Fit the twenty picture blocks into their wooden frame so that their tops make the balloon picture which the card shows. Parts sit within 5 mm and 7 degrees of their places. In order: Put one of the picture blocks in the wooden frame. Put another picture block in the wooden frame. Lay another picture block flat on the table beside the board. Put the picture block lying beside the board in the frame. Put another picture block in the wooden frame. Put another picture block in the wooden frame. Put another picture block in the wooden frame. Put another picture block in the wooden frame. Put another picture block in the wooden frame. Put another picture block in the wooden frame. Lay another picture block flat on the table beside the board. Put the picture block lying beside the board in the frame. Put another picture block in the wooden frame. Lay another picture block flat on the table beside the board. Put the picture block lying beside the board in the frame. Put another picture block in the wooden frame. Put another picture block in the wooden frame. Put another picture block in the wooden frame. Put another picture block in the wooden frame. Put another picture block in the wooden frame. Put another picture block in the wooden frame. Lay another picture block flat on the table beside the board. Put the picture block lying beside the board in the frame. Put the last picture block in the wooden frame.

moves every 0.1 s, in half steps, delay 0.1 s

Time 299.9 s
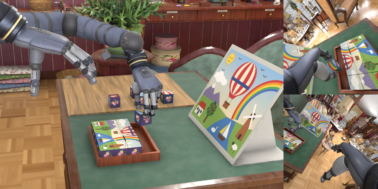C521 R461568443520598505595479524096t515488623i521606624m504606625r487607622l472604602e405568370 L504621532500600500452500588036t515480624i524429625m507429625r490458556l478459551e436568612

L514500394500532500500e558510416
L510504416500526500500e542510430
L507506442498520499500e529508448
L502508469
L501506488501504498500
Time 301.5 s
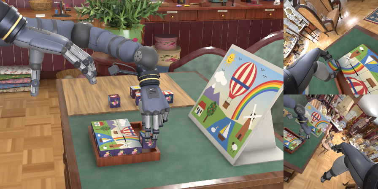C521 R461568443520598505595479524096t515488623i521606624m504606625r487607622l472604602e405568370 L507628508499600501476499597036t516480624i524429625m506429626r490457556l478459551e451574590

L500514500
L500518500
L500520500
L501518498t500490498
L501514496
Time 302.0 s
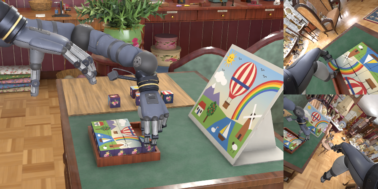C521 R461568443520598505595479524096t515488623i521606624m504606625r487607622l472604602e405568370 L506632508499600501476499597036t516480624i524429625m506429626r490457556l478459551e450576589

L501510496
L501508498
hold
L500502500
hold
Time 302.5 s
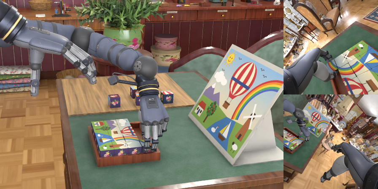C521 R461568443520598505595479524096t515488623i521606624m504606625r487607622l472604602e405568370 L507634507499600501476499597036t515480624i524429625m506429626r490457556l478459551e451577589

hold
L500500500t500492499i500503500m500503499
L500498500t500497500i500501500m500501500
Lt500501500i500499500m500499500
L500496500t500502500i500498500m500498500
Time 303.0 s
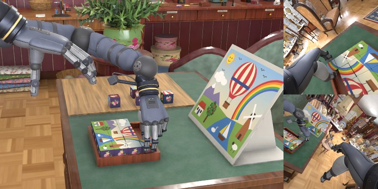C521 R461568443520598505595479524096t515488623i521606624m504606625r487607622l472604602e405568370 L506634507499600501476499597037t515481624i524429625m506429626r490457556l478459551e451577589

L500488500t500503500i500497500m500497500
L500476500t500504500i500496500m500496500
L500464500t500510500i500489500m500488500r500502503l500501502
L499458504t500507500i500490500r500501503l500502505
L500470516r500502507l500501504e496480515
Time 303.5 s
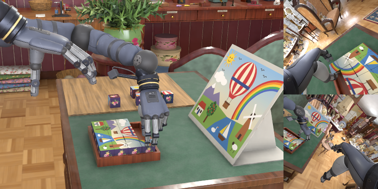C521 R461568443520598505595479524096t515488623i521606624m504606625r487607622l472604602e405568370 L507629507499600501476499597054t515489624i524420626m506420626r490458558l478459552e451575589

L497488534r500501505
L497498565500502500500r500500504l501500502
L495500590498504499500r500500502
L493500610498504499500r500500502l500500502
L492500622500504500500l500500502e453498566
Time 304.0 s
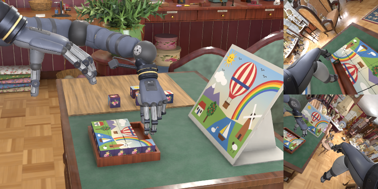C521 R461568443520598505595479524096t515488623i521606624m504606625r487607622l472604602e405568370 L506626523500600500477499597060t515491624i524416625m506415626r490459564l479460557e446574598

L493500625500506500500r500500501e452490562
L493500625500506500500
L493500625500506500500l501500501
L493500625
L493502626501504502500
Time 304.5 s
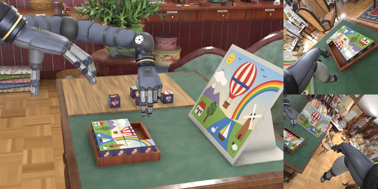C521 R461568443520598505595479524096t515488623i521606624m504606625r487607622l472604602e405568370 L504626556500600500482500598060t515491624i524416625m506415626r490459566l479460559e433573614

L493500626501506502500
L493500625500506500500e473494522
L494500623500504500500e479490517
L495500619500504500500e489492510
L495500611500506500500e498496501
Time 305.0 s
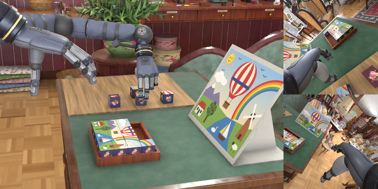C521 R461568443520598505595479524096t515488623i521606624m504606625r487607622l472604602e405568370 L502626590500600500486500599060t515491624i524416625m506415626r490459566l479460559e425572621

L495504588
L496508561502502501500
L497510532
L500506515
L501504504
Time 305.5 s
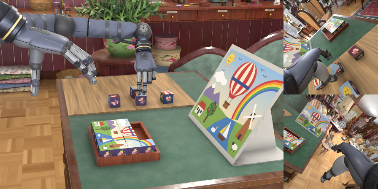C521 R461568443520598505595479524096t515488623i521606624m504606625r487607622l472604602e405568370 L501628607500600500489501599060t515491624i524416625m506415626r490459566l479460559e425572621

hold
hold
hold
L500508500t500495500i500505500m500505500
L500516500
L500524500t500495500i500505500m500505500
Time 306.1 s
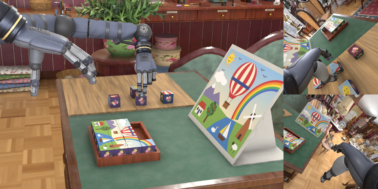C521 R461568443520598505595479524096t515488623i521606624m504606625r487607622l472604602e405568370 L501629608500600500489500599056t515489624i524419625m506418626r490459566l479460559e426573621

L500524500t500496500i500505500m500506500
L500520500t500496500i500505500m500506500
L500514500t500496500i500505500m500506500
Lt500496500i500505500m500506500
Lt500496500i500505500m500506500
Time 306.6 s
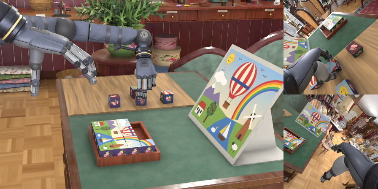C521 R461568443520598505595479524096t515488623i521606624m504606625r487607622l472604602e405568370 L501634608500600500489500599041t515483624i524426625m506426626r490459566l479460559e426575620

Lt500496500i500505500m500506499
L500498500t499500500i500501500m500502499
L498488499t500495499i500502499m500503498
L499474498t501490498i499503499m500504498r500500497l500500498
L500448494t501488498i499504499
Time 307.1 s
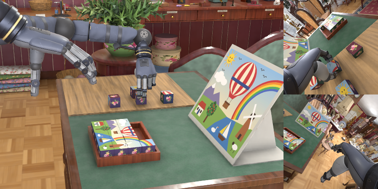C521 R461568443520598505595479524096t515488623i521606624m504606625r487607622l472604602e405568370 L501632607500600500489500599036t515481624i524430625m506430625r490459565l479460559e426574620

L499432487i499505499m500505499r500500497l501500497
L501442467496498499500r500500497
L501466442494498500500l501500498e492486506
L501486418492496500500r500500497l500500498
L504494400490496499500
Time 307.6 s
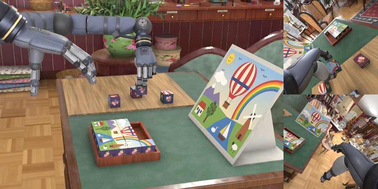C521 R461568443520598505595479524096t515488623i521606624m504606625r487607622l472604602e405568370 L501620598500600497488503599036t515481624i523430625m506430625r490459561l479460555e424570622

L503498389488494499500r500499497l500500498
L502500387488494499500
L502500387488494497500r500499497l500499498e510508492
L504500385486496496500e516506488
L504500385486496496500e519508484
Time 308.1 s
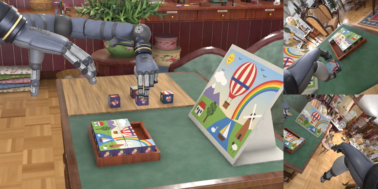C521 R461568443520598505595479524096t515488623i521606624m504606625r487607622l472604602e405568370 L502620568502599488483513598036t515481624i523430625m506430625r490459557l479460552e425572621

L502500387488494499500r499499499l500499499
L502500387488494499500
L502500387488494497500
L502500391488494497500e529512470
L502500399488496497500e529510469
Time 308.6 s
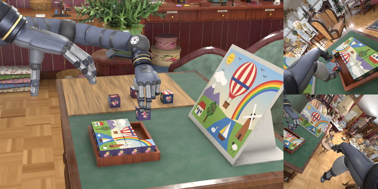C521 R461568443520598505595479524096t515488623i521606624m504606625r487607622l472604602e405568370 L503620537505597477478523595036t515481624i523430625m506430625r490458556l478458551e432576615

L503502420491496495500e524508473
L501508442e518510478
L500506469496498499500e509506488
L499506487
hold
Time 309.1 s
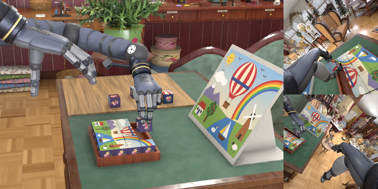C521 R461568443520598505595479524096t515488623i521606624m504606625r487607622l472604602e405568370 L504621521507596472476529593036t515481624i523430625m506430625r490458556l478458551e437578609

hold
hold
L502504501496504499500
L504510501492506498500
L502518501
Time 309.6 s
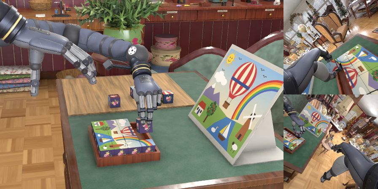C521 R461568443520598505595479524096t515488623i521606624m504606625r487607622l472604602e405568370 L504623521507595469479532592036t515481624i523430625m506430625r490458556l478458551e437580608

L499520502
L494518498
L492516498
L494514498
L498510501
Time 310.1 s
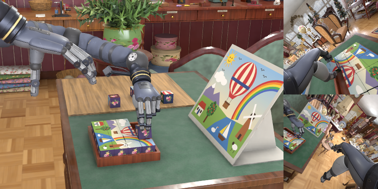C521 R461568443520598505595479524096t515488623i521606624m504606625r487607622l472604602e405568370 L503627521507595468479533592036t515481624i523430625m506430625r490458556l478458551e436583608

L500512500
L500518500
L501520498
L501518498
L501514496
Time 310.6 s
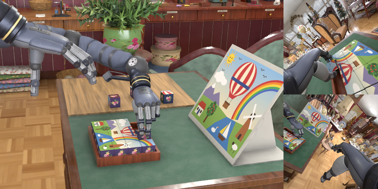C521 R461568443520598505595479524096t515488623i521606624m504606625r487607622l472604602e405568370 L503631520507595468479533592036t515481624i523430625m506430625r490458556l478458551e436584608

L501510496
L501506498
L500504500
hold
hold
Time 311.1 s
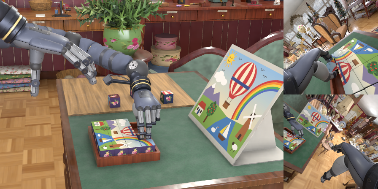C521 R461568443520598505595479524096t515488623i521606624m504606625r487607622l472604602e405568370 L503634520507595468479533592036t515481624i523430625m506430625r490458556l478458551e436586607

hold
Lt500495499i500502499m500503499
L500498500t500501500i500501500m500501500
Lt500501500i500498500m500498500
L500496500t500502500i500497500m500497500
L500486500t500503500i500495500m500496500
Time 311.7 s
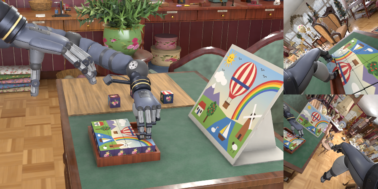C521 R461568443520598505595479524096t515488623i521606624m504606625r487607622l472604602e405568370 L503633520507595468479533592039t515483624i524428625m506429626r490458556l478458551e436586607

L500474500t500507500i500491500m500490500r500501502l500501501
L499458502t500508500i500489500m500488500r501503503l500501504e504474507
L501450504t500505500m500491500r500501506l500501503
L502464515502494501500r500501504l501501506
L506486531504484501500r500500503l501501504
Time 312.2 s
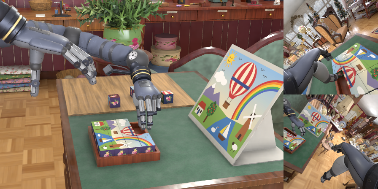C521 R461568443520598505595479524096t515488623i521606624m504606625r487607622l472604602e405568370 L504624521507595468479533592059t515490624i524416625m506416626r490460561l478460555e437581608

L513496559506470502500r500500502l501501504
L519498584507458504500r500500502
L524498602509448505500r500500502e456462548
L526500611509444505500r500500502e457456544
L529498614509442506500r500500502
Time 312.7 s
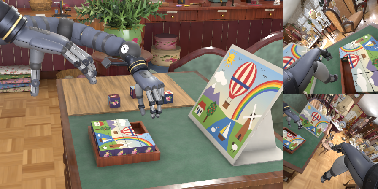C521 R461568443520598505595479524096t515488623i521606624m504606625r487607622l472604602e405568370 L509623544515597480442525578060t515491624i524416625m506415626r490460565l479461559e427572620

L529500614510440509500
L530500614510440511500
L529500615508442510500
L531498616506442510500
L531500616505440512500
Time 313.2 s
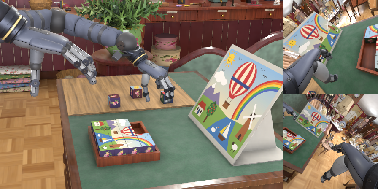C521 R461568443520598505595479524096t515488623i521606624m504606625r487607622l472604602e405568370 L517623575513599494409514538060t515491624i524416625m506415626r490460566l479461559e420567626

L531500616503440511500
L531500614503442511500e507492496
L530498612503444511500e515490492
L528500603501448511500e525492486
L521510582500458508500
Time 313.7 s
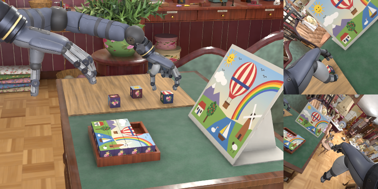C521 R461568443520598505595479524096t515488623i521606624m504606625r487607622l472604602e405568370 L524623603504600500400504492060t515491624i524416625m506415626r490460566l479461559e421566625

L515520558500470506500
L508522531501482504500
L505518512
L502510501500498500500
hold
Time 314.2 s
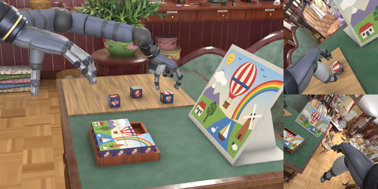C521 R461568443520598505595479524096t515488623i521606624m504606625r487607622l472604602e405568370 L527628614500600500404500472060t515491624i524416625m506415626r490460566l479461559e425567622

hold
hold
L499508502t500495500i500505500m500505500
L499518502
L500524500t500495500i500505500m500505499
L500522500t500496500i500505500m500505499
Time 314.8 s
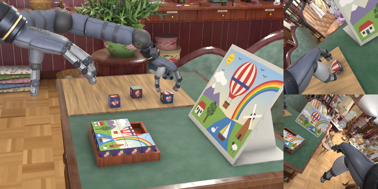C521 R461568443520598505595479524096t515488623i521606624m504606625r487607622l472604602e405568370 L527630614500600500404500472052t515487624i524420625m506420626r490460566l479461559e425568622

L500518500t500496500i500505500m500505500
L500514500t500496500i500505500m500504500
L501508498t500496500i500504500m500504500
Lt500496500i500504500m500505500
Lt500496500i500504500
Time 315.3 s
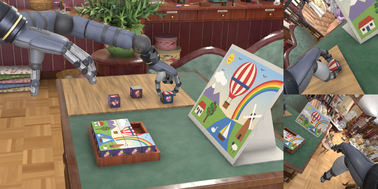C521 R461568443520598505595479524096t515488623i521606624m504606625r487607622l472604602e405568370 L527634614500600500404500472039t515481624i524427625m506426625r490460566l479461559e425569621

L500496500t500501500i500499500m500499500
L500486500t500496500i500501500m500501500r500500499
L499472498t501491499i500503500m500503499r500500497l500500498
L497450495500502500500t501490498i499504499m500505498l501500497
L495432488500508500500t500490498i499506499m500506498r500500497
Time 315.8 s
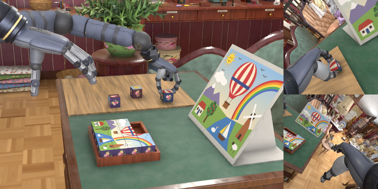C521 R461568443520598505595479524096t515488623i521606624m504606625r487607622l472604602e405568370 L527630614500600500404500472037t515479625i524428626m506427625r490460564l479461558e425568622

L488442468501518498500t500490498i499507499m500506499r500500497l501499497
L482466443502530494500r500500497
L474486420500544492500i500506499r500500497l500500498e477490517
L468496402501554490500r500499497l500500498
L465500393499560489500
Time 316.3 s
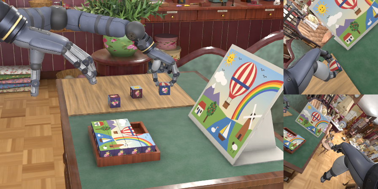C521 R461568443520598505595479524096t515488623i521606624m504606625r487607622l472604602e405568370 L522620600505600500400505499036t515479624i524429625m506428625r490460560l479460554e420565625

L464500389497562489500r500499498l500499498
L465500391494562490500
L465502391494562490500
L466500389494564490500r500499499l500499499
L466500389492564492500
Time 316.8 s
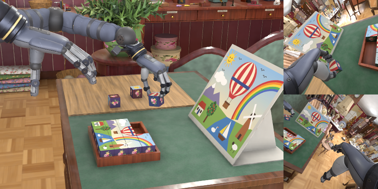C521 R461568443520598505595479524096t515488623i521606624m504606625r487607622l472604602e405568370 L512620568514599491419516557036t515479624i524429625m507428625r490459557l478459552e419568626

L466500389489562493500e528516481
L468500390489562493500r499499499e536516474
L468500394489560493500
L470502403489556495500
L477504423492544498500
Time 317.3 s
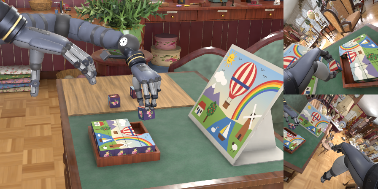C521 R461568443520598505595479524096t515488623i521606624m504606625r487607622l472604602e405569370 L504620541512597477458525587036t515479624i524429625m507428625r490458556l478458551e426571621

L484508446494532498500
L492508469496518499500
L495506486
hold
L500500500499500502500
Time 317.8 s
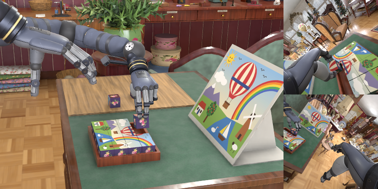C521 R461568443520598505595479524096t515488623i521606624m504606625r487607622l472604602e405568370 L501621531508596472477529593036t515479624i524429625m507428625r490458556l478458551e432577615

hold
L500500500
hold
L499502502496500499500
L501506504494500500500
L501512502
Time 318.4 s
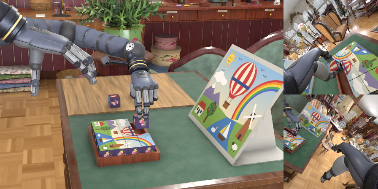C521 R461568443520598505595479524096t515488623i521606624m504606625r487607622l472604602e405568370 L501622531507595471477530592036t515479624i524429625m507428625r490458556l478458551e432577615

L500516500
L496520499
L494518498
L494512498
L496510499
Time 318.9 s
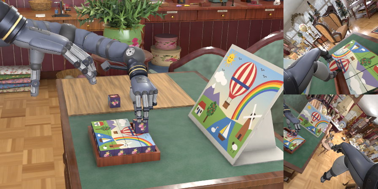C521 R461568443520598505595479524096t515488623i521606624m504606625r487607622l472604602e405568370 L501626531507595469476532592036t515479624i524429625m507428625r490458556l478458551e431580615

L500514500t502489498r500499500
L500518500
L501520498
L501518496
L501514496
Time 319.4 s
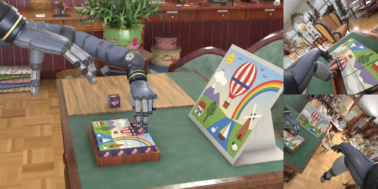C521 R461568443520598505595479524096t515488623i521606624m504606625r487607622l472604602e405568370 L501630531507595469476532592036t515479624i524429625m507429625r490457556l478458551e431582614

L501510496e503498497
L501506498
L500504500
hold
hold
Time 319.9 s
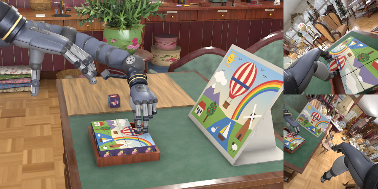C521 R461568443520598505595479524096t515488623i521606624m504606625r487607622l472604602e405568370 L501633530507595469476532592036t516479624i524429625m507429625r490457556l478458551e432582613

L500500500t501492499i499504499m500504499
L500498500t500497500i500501500m500501500
Lt500501500i500499500m500499500
L500496500t500502500i500498500m500498500
L500488500t500503500i500497500m500497500
L500476500t500504500i500496500m500496500
L500462500t500511500i500488500m500488500r500501502l500501501
L497454503501500498500t500511500i500487500m500487500r500502506l501502505
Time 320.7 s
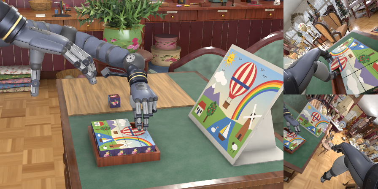C521 R461568443520598505595479524096t515488623i521606624m504606625r487607622l472604602e405568370 L501630530507595469476532592043t516483625i524425625m507425626r490457556l478458551e432581614

L493466517503498495500r500501504l500501504
L485486533506498493500l500501503
L474498559512496487500r500500502l500500502
L463500583515496481500e434472555
L455500604521494477500r500500502l501500502e415462562
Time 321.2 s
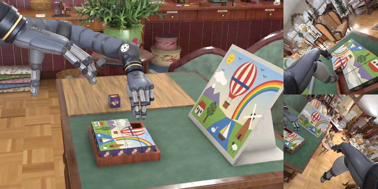C521 R461568443520598505595479524096t515488623i521606624m504606625r487607622l472604602e405568370 L498623537513596474477528593067t515494625i524412625m507412626r490459561l478460556e426577620

L451500613521494475500r500500502
L448502615523494475500r500500502l500500502
L450502615524494473500r500500502
L450502617524494473500l500500501
L450502617523494475500r500501501
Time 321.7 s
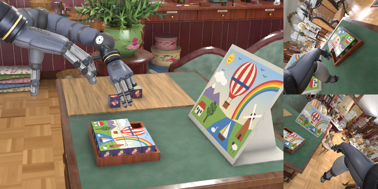C521 R461568443520598505595479524096t515488623i521606624m504606625r487607622l472604602e405568370 L486624567536593495476515596067t515494625i524412625m507412626r490459565l478460559e400568634

L451502611521494475500
L456504602521494477500r500501501
L466510582517496482500
L476516558511496489500
L487516534506498493500
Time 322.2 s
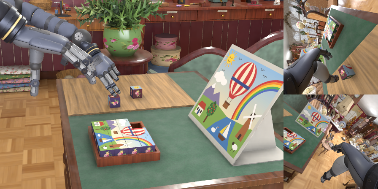C521 R461568443520598505595479524096t515488623i521606624m504606625r487607622l472604602e405569370 L475624596556582514473502596067t515494625i524412625m507412626r490460566l478460559e374557638

L496514515
L499508504
hold
hold
L500510500502500501500t500496500i500505500m500505500
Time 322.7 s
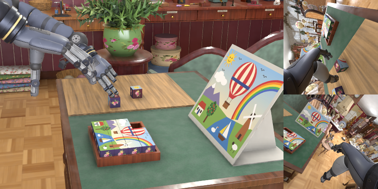C521 R461568443520598505595479524096t515488623i521606624m504606625r487607622l472604602e405568370 L473627601558580516472500596067t515494625i524412625m507412626r490460566l478460559e372556637

L502522501
L502530501t499496500m500505500
L500530500t499496500i500505500m500505500
L500528500t500496500i500505500m500505500
L500522500t500496500i500505500m500506500
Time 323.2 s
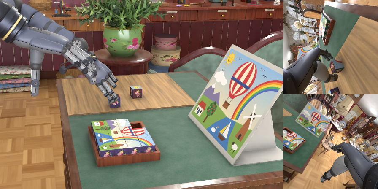C521 R461568443520598505595479524096t515488623i521606624m504606625r487607622l472604602e405568370 L474633601558580517472500596055t515489625i524419626m507419626r490460566l478460559e374558638

L500514500t500496500i500505500m500506500
Lt500496500i500505500m500506500
L500502500t500496500i500505500m500506500
Lt500496500i500506500m500506500
Lt500495500i500506500m500506500
